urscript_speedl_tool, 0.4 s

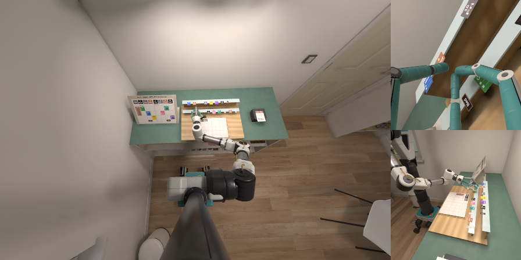R 2 1079 653, -3 40 92, 1 92 -40, 8, tips 0 -20 200, 6 2 198, -5 2 198. Base. Camera 1194, 0 93 38, 100 0 0

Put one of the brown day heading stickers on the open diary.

speedl(in_tool([-0.018, -0.012, 0.034, 0.30, 0.01, 0.01]), a=5)
rq_move(248)
set_thumb([0.000, 0.000, 0.000])
set_index([0.000, 0.000, 0.000])
set_middle([0.000, 0.000, 0.000])
set_base([0.000, 0.000, 0.000])
